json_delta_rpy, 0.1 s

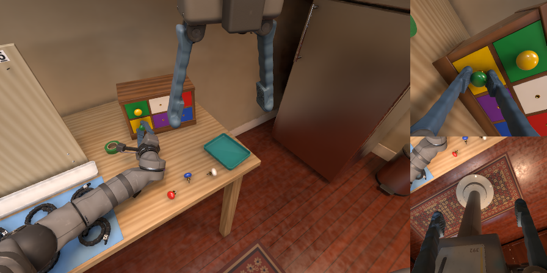R 327 -94 1255, 0 0 -100, 5 -100 0, 124. L 766 100 870, 98 14 -12, 18 -59 79, 24. Camera 100 -18 1430, 70 -16 -70, -22 -98 0

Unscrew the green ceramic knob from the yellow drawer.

{"left": {"position": {"x": -0.6, "y": 0.2, "z": -0.2}, "rotation": {"roll": -10.1, "pitch": -1.0, "yaw": 1.6}, "grip": 0.15}}
